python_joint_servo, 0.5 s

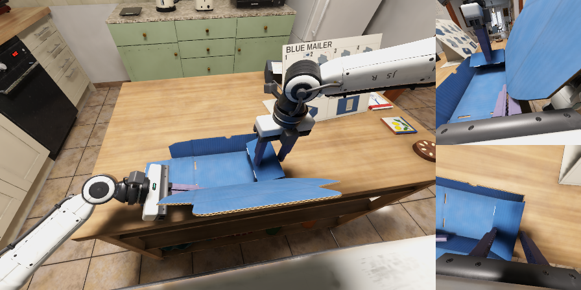R joints 111 46 -124 115 -83 68 61, 409 -210 924, 0 0 -100, 5 -100 0, 66. L joints 14 38 -39 115 89 -55 121, 340 -15 893, -1 -90 -43, -100 1 -1, 2. Torso joints 397. Base. Head -9 52. Camera 144 -12 1359, 62 -9 -78, -15 -99 0
right.servo_j([1.944, 0.795, -2.160, 2.002, -1.455, 1.178, 1.061])
right.gripper.move(0.066)
left.servo_j([0.236, 0.670, -0.688, 1.999, 1.559, -0.954, 2.109])
left.gripper.move(0.002)
torso.move(0.397)
base.move(0.000, 0.000, 0.000)
head.move(-0.151, 0.900)

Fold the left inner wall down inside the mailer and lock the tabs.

right.servo_j([1.898, 0.802, -2.189, 1.999, -1.510, 1.141, 1.151])
right.gripper.move(0.062)
left.servo_j([0.231, 0.668, -0.684, 1.989, 1.563, -0.947, 2.107])
left.gripper.move(0.000)
head.move(-0.151, 0.898)
